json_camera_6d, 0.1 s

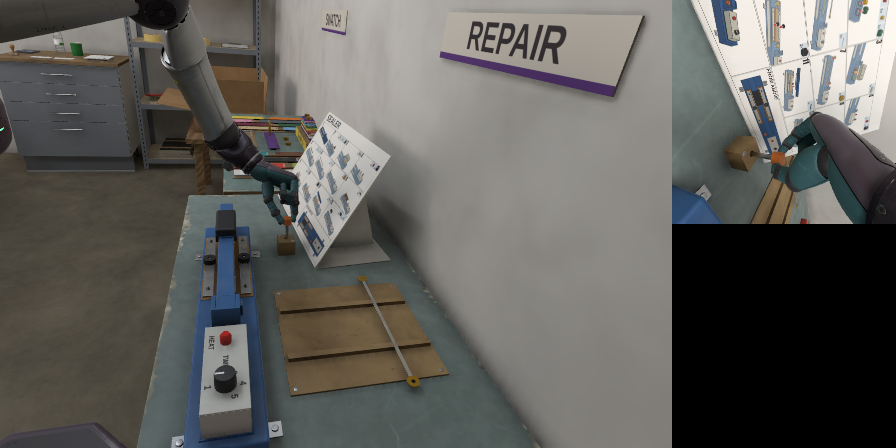R -114 -15 934, 23 97 -12, 88 -15 46, 6, tips 16 32 124, 16 61 125, 7 45 63, -10 43 56, -22 42 51. Base. Camera 511, 8 -89 -45
{"arm": {"position": [-0.114, -0.015, 0.934], "rotation": [-0.423, 0.208, 0.882, 0.877, -0.154, 0.456], "gripper": 0.006, "thumb": [0.016, 0.032, 0.124], "index": [0.016, 0.061, 0.125], "middle": [0.007, 0.045, 0.063], "ring": [-0.010, 0.043, 0.056], "little": [-0.022, 0.042, 0.051]}, "base": [0.000, 0.000, 0.000]}

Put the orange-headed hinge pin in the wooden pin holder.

{"arm": {"position": [-0.114, -0.013, 0.935], "rotation": [-0.422, 0.207, 0.883, 0.877, -0.155, 0.455], "gripper": 0.000, "thumb": [0.017, 0.046, 0.120], "index": [0.018, 0.046, 0.120], "middle": [0.007, 0.045, 0.063], "ring": [-0.011, 0.042, 0.057], "little": [-0.021, 0.041, 0.051]}, "base": [0.000, 0.000, 0.000]}
